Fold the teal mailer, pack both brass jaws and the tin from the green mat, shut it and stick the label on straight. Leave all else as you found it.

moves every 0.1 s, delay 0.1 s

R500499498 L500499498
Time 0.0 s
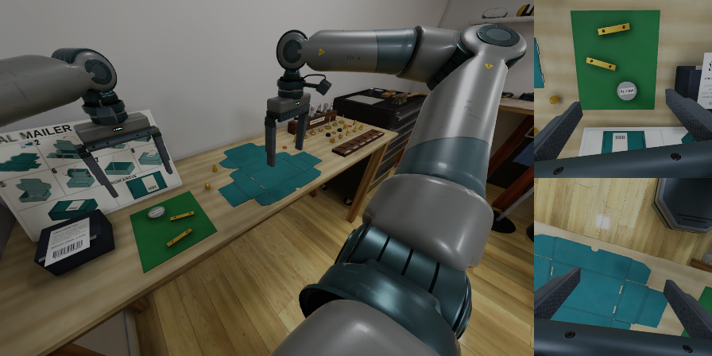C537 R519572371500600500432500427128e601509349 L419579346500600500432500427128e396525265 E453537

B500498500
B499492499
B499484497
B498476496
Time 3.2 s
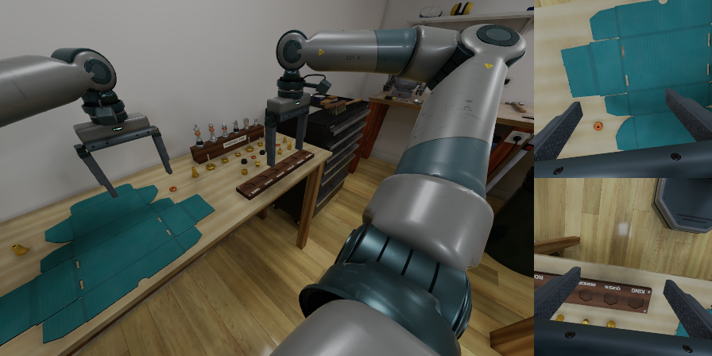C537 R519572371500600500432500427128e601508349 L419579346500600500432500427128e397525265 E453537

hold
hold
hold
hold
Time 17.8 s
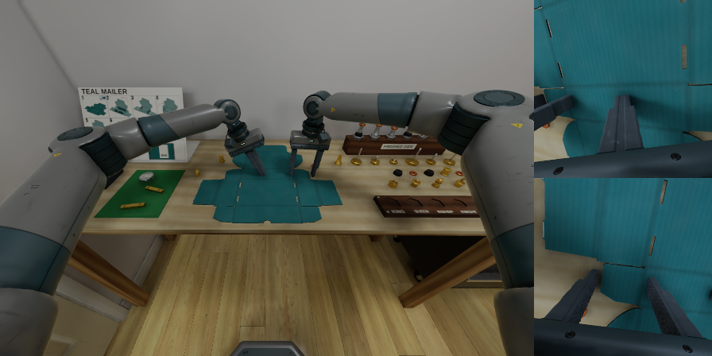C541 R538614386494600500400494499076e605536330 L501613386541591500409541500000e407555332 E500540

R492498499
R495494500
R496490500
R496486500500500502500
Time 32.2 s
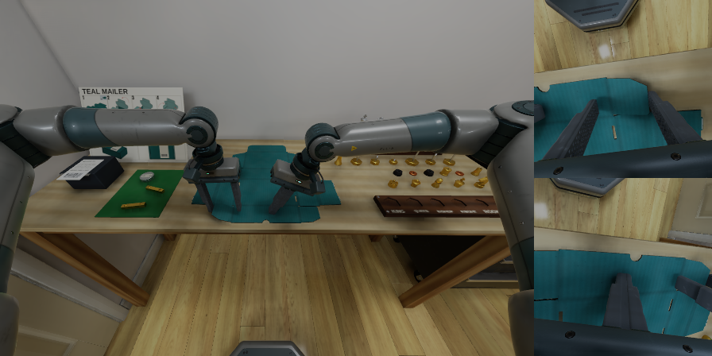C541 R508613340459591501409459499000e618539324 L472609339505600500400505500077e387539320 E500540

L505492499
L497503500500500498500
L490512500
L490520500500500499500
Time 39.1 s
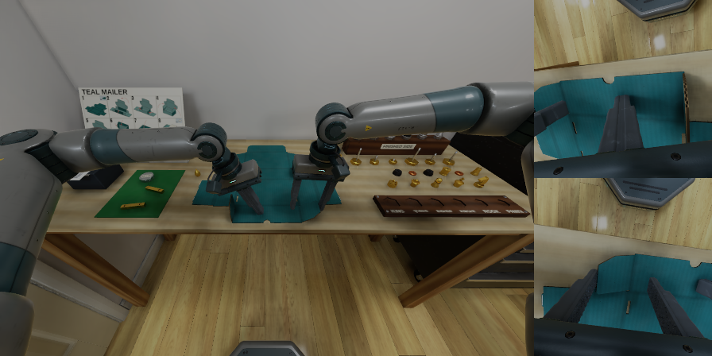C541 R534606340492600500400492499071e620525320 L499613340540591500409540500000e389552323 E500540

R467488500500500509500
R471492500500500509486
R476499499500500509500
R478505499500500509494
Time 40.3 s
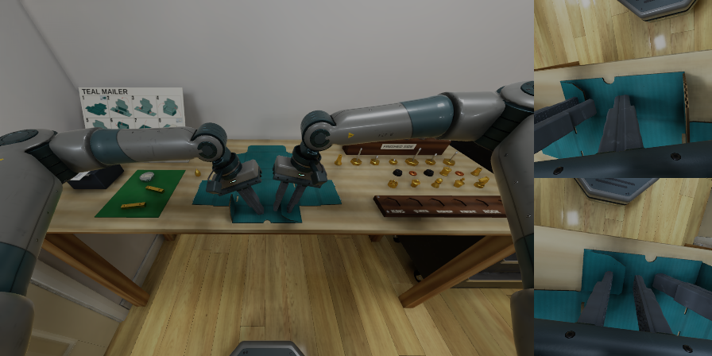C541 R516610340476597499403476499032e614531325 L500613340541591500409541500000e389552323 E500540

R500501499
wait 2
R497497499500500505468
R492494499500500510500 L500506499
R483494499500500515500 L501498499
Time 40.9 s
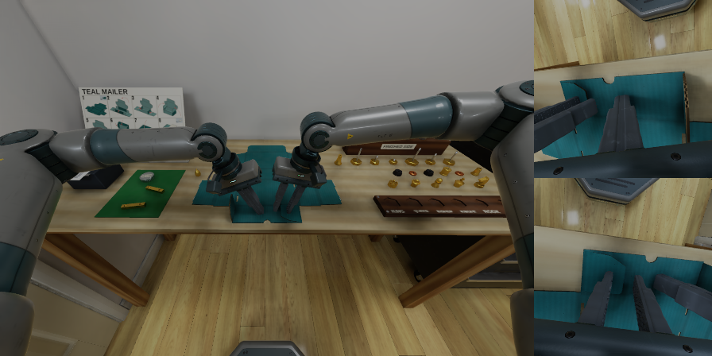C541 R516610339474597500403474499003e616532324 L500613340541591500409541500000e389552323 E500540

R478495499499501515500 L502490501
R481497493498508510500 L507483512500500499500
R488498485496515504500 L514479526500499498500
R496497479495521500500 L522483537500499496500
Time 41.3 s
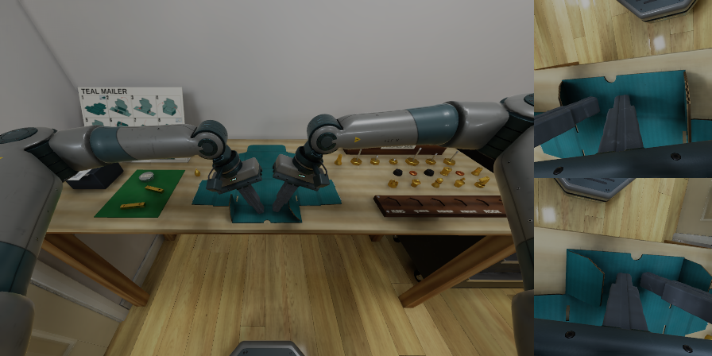C541 R510609339462592499408462501000e618536323 L500611340541591500409541500000e390551323 E500540

R501498477494524498500e496484498 L528491542500499495500
R503499477493525497500e494484499 L528502543500500495500
R503500478493525496500 L525510541501500496500
R503499478492525496500 L516514529
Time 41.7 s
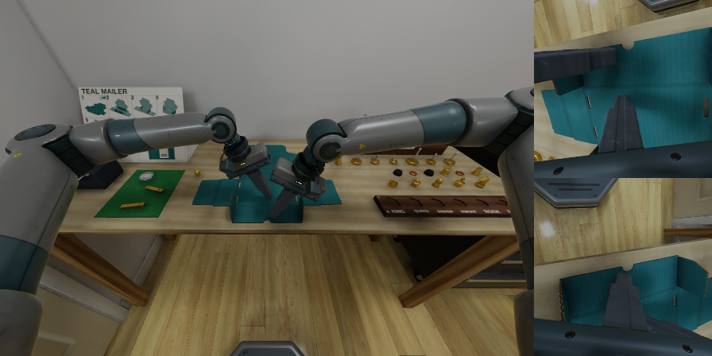C541 R510609332463593503410464526000e618532323 L508607353545589499411545499000e397551327 E500540

R505498479493525496510 L508516516
R508497480493525497507 L503515505
R511497481493525496510 L500515500
R514497484493525496500e500488496 L500511499
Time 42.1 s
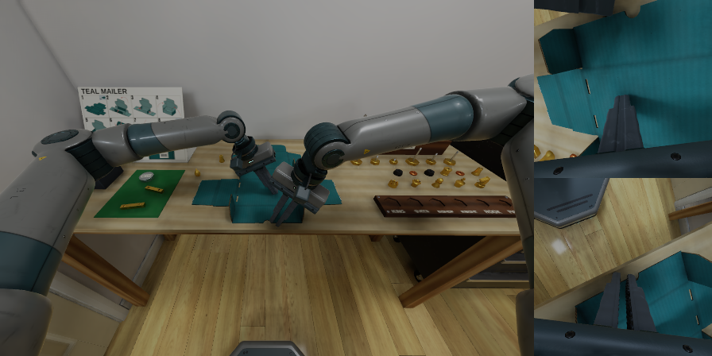C541 R511608326468595505420470552010e615527322 L512612360546589500411546500000e402556329 E500540

R516497486492525496504e503486494
R517497487492525497500
R518496487492525497505
R518496488493525496500
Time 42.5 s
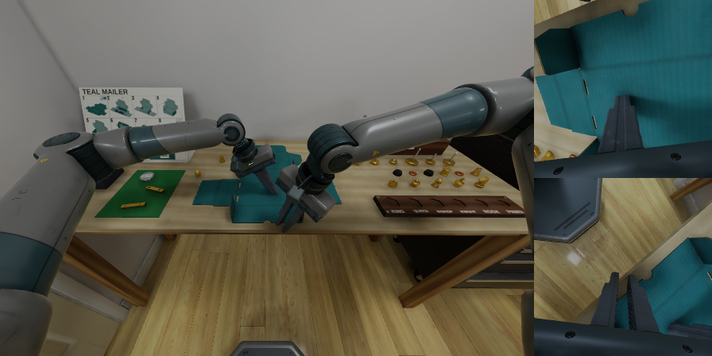C541 R516608322473596505436478574014e616523321 L512613361547588501412547500000e401557330 E500540

R519496489493524496509
R519497492493524496500
R519498495493524496511
R520499500493525496500e508495493
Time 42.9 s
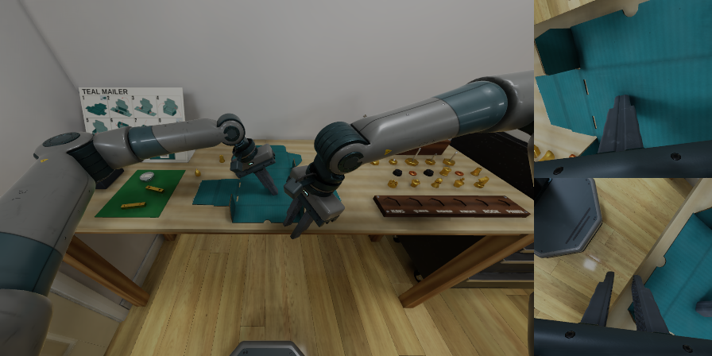C541 R522606318479598504461488591038e619520318 L512613361547588501412547500000e401557330 E500540

R520499503493525496511e510494492
R521499505493525496500e511497492
R520500505493524497500e510498492
R515500504495517498500
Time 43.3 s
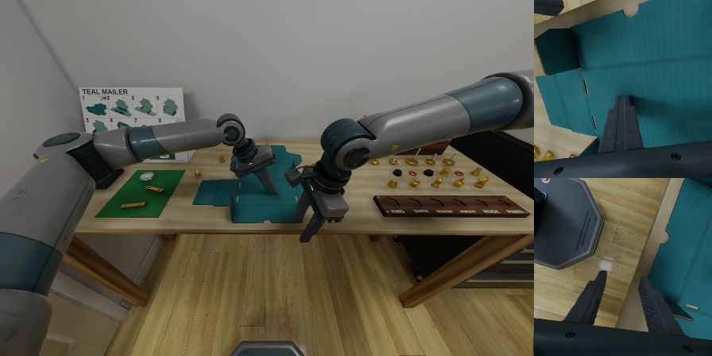C541 R529606319484599502487496599050e622518316 L512613361547588501412547500000e401557330 E500540

hold
hold
hold
hold
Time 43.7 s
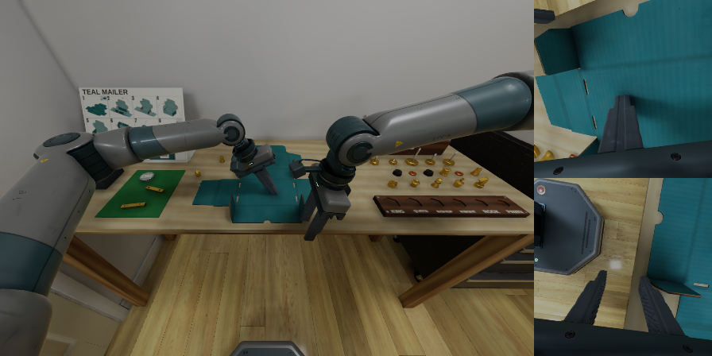C541 R532607320485599500499500600050e623518315 L512613361547588501412547500000e401557330 E500540

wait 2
R500499504500500499500
R500498508
R500495510
R500491509
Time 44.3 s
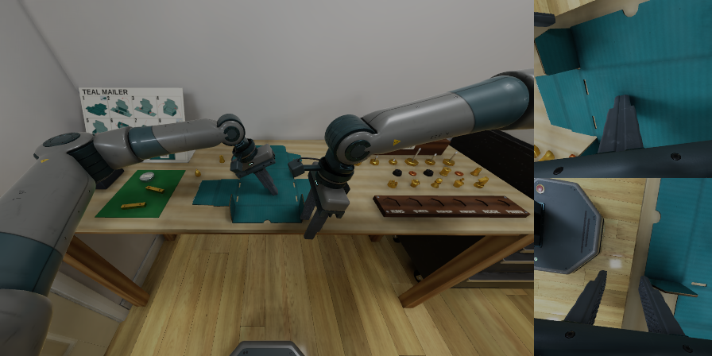C541 R532606322486599500499500600050e623518315 L512613361547588501412547500000e401557330 E500540

R500487509499500500500
R500484511498500500500
R500481515496500500500
R500480519495500500500
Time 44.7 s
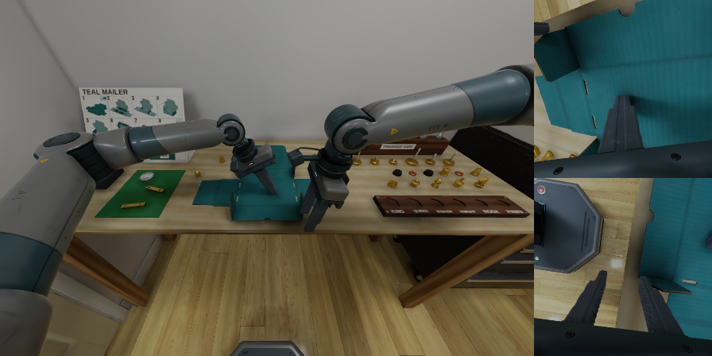C541 R532602325486599498499502600049e623517315 L512613361547588501412547500000e401557330 E500540

R500480524494500500500
R500482528493500500500
R500486532492500500500e488503509
R500490535492500500500
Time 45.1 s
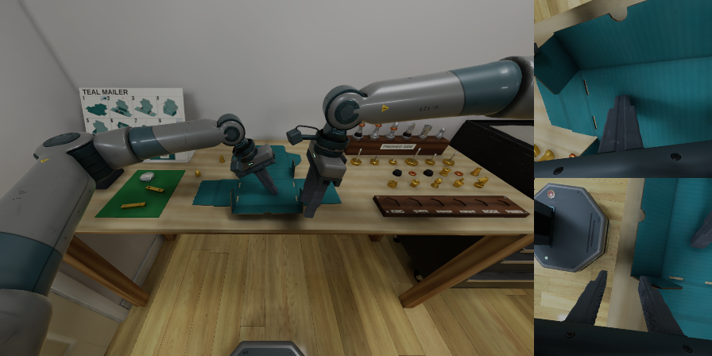C541 R532596332486598489499511599049e621518316 L512613361547588501412547500000e401557330 E500540

R500497540493500500500
R500503545495500500500
R500509545494500500500
R500512542495500499500
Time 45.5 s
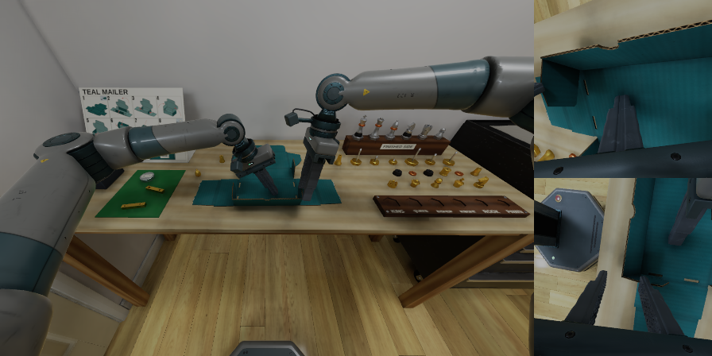C541 R531595345486597482498518598049e616521320 L512613361547588501412547500000e401557330 E500540

R500510538502501499500
R500507534513501499500e494497502
R500502531521500500500e504490494
R500499527525500500500e508486490
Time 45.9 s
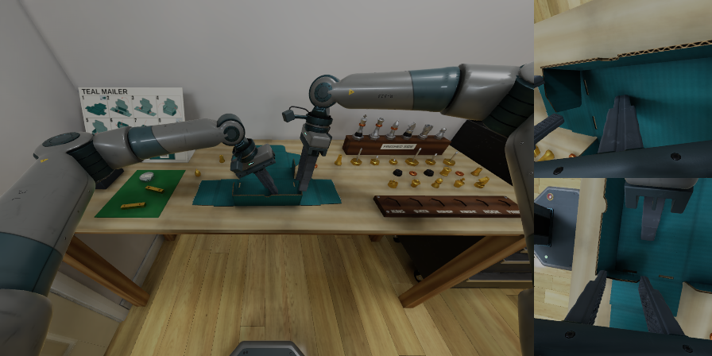C541 R531597355487598486499514599050e613523322 L512613361547588501412547500000e401557329 E500540

R501499522526500500500
R500499518526500500500 L500509498
R500501511524500500500
R500503506521500500500
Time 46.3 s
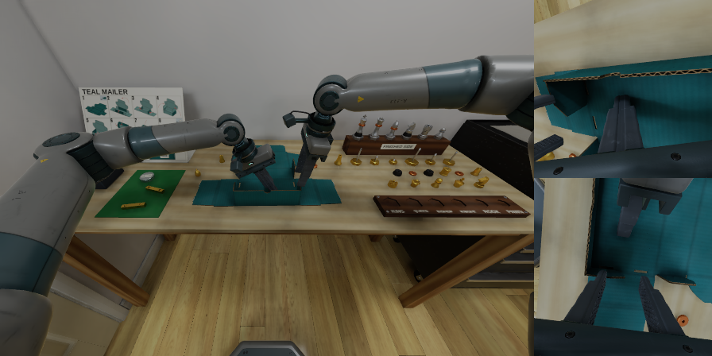C541 R531597362487598513499487599051e616518319 L512613361547588501412547500000e401557330 E500540

R500504504515500501500
hold
hold
hold
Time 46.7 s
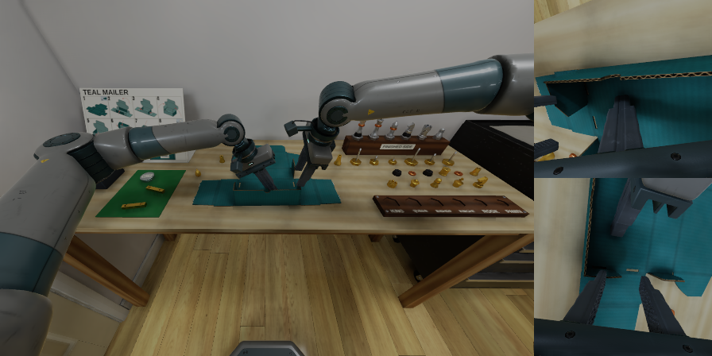C541 R531596363486595527499472596051e619517317 L512613362547588501412547500000e401557330 E500540

hold
L500498498e501496501
L497489499498500502510e503488501
L483486506496501508500
L466485514493501515520
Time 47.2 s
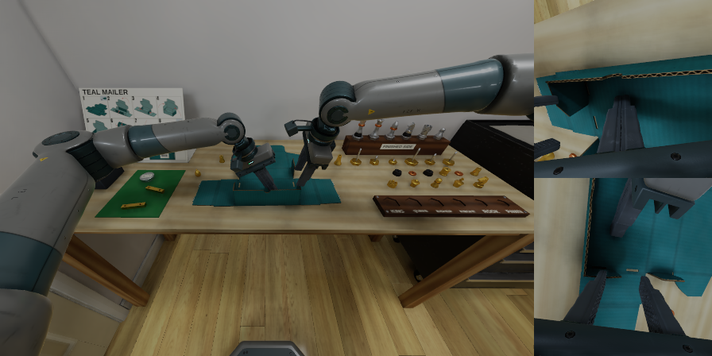C541 R531596363485595527499473596050e619516317 L512611361546589500411546500009e401556330 E500540

L452487521491502520500
L446490524490502522509
L444493522490502523500
L443495519490502524507e522479506
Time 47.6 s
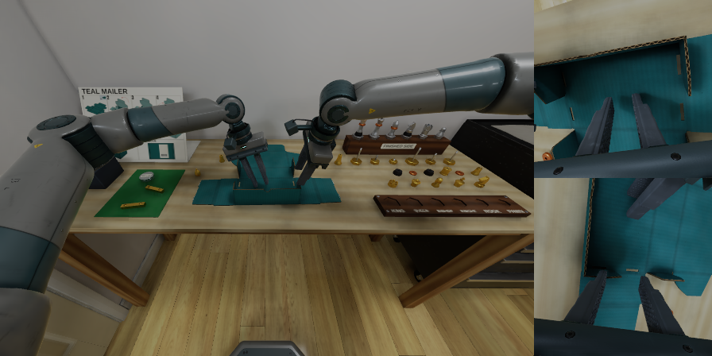C541 R531596363485595528499472596050e619516316 L495607368525596490403525498029e406546331 E500540

L446498517489502522500e526483508
L452502518488502520500
L466504525487502514500
L481506533486501508500
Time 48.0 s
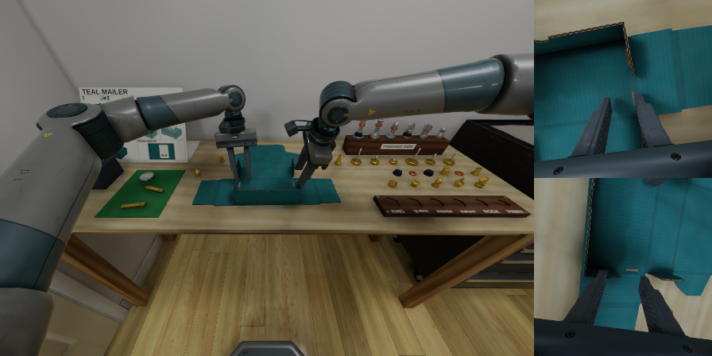C541 R531596363485595528499472596050e619516316 L481608373505597478400505498036e411543333 E500540

L493506535487500503500
L498506530489500501500
L499505525492500501500
L499504522493500501500
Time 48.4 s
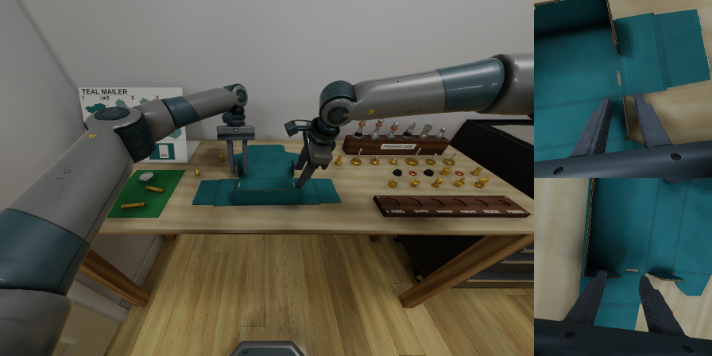C541 R531596363485595528499472596050e619516316 L478609383501593464400500498036e427546337 E500540

L500504521494500500500
R500506501501500499500 L500503515495500500500
hold
hold
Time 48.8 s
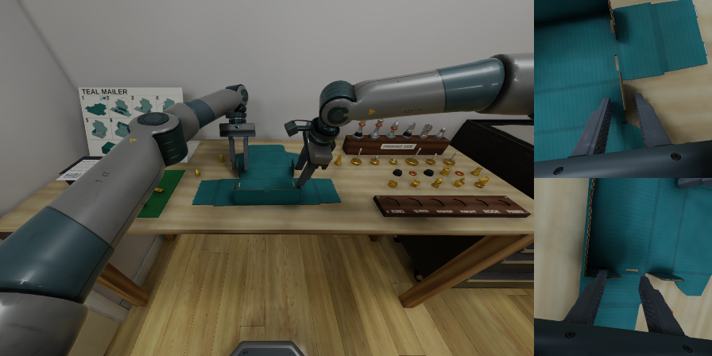C541 R531596363485595528499472596050e619516316 L478610390501590457400501498036e444549339 E500540

L499500499500501501464
L499500499
L500500499501500500500
hold
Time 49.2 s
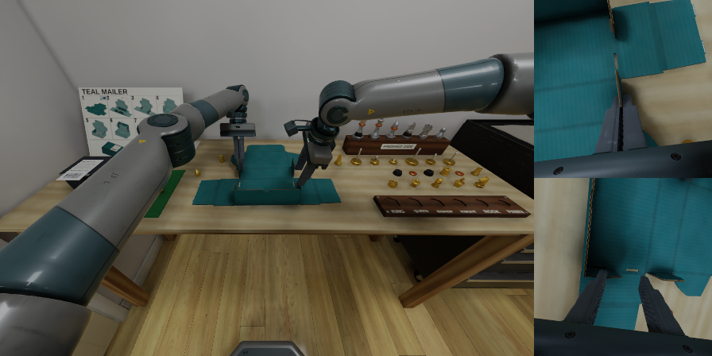C541 R531596363486595528499472596050e619516316 L477610390500590457400500498003e449550339 E500540

hold
hold
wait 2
L500499498504500500500
L500497498509500500500
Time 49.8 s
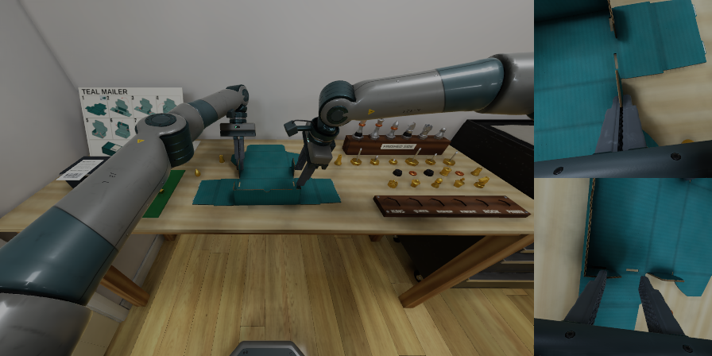C541 R531596363486595528499472596050e619516316 L478610390501591458400500498002e448550339 E500540

L500495497513500500500
L500494496516500499500e445482494
L500493495520500500500
L500492494523501500500
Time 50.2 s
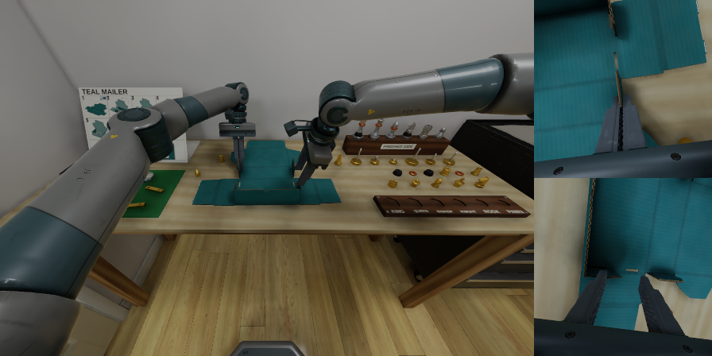C541 R531596363486595528499472596050e619516316 L478609390500595469400499498002e434546338 E500540

R501506501 L500491493525501500500
L500491492526501499500
L500491491526501499500
L500492491526501500500
